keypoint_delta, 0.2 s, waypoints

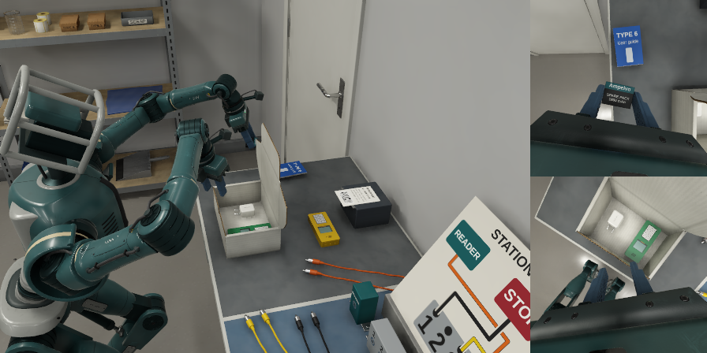R -135 761 1042, 17 96 23, 86 -3 -51, 40. L -47 809 1381, 37 93 4, -1 5 -100, 49. Base. Camera 1796, 0 57 82, 100 0 0

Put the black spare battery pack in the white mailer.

R530496454487502494495502509 L475496477484501496505502475 B500500500
